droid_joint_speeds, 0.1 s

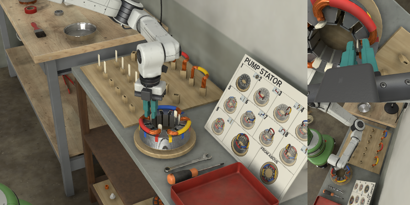R joints 0 63 95 101 -62 -91 39, 557 -352 102, 0 0 -100, -62 79 0, 14. Torso joints 534. Base. Camera -132 -1470 1007, 44 71 -55, 84 -54 -1

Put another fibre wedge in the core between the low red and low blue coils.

[0.00, 0.00, 0.00, 0.00, 0.00, 0.00, 0.00, 0.78, 0.000, 0.000, 0.000, 0.00]
